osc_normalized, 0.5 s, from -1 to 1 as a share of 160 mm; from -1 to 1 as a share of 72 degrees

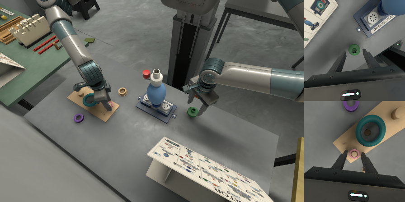R 565 -165 27, 0 0 -100, -70 -71 0, 55. L 372 245 79, 0 0 -100, -50 -87 0, 68. Base. Camera 767 260 713, -43 -29 -86, -53 85 -2

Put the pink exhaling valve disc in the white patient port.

[-0.005, 0.001, 0.071, 0.000, 0.000, 0.000, 0.98, 0.000, 0.000, 0.000, 0.000, 0.000, 0.000, -0.06, 0.000, 0.000, 0.000]
